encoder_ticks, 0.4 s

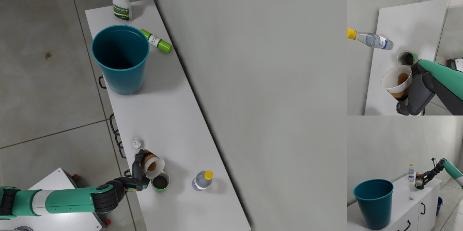R joints 40 2 112 31 -88 96, 587 -206 141, 77 56 -31, 1 -50 -87, 62, tips 22 15 153, 30 99 155, 6 97 154. Camera 434 -419 1161, 33 26 -91, 75 -65 9
2500,2072,3322,2396,1047,3139,62,22,15,153,30,99,155,6,97,154

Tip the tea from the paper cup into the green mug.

2517,2086,3303,2437,1021,3150,48,22,17,153,30,98,155,6,96,154
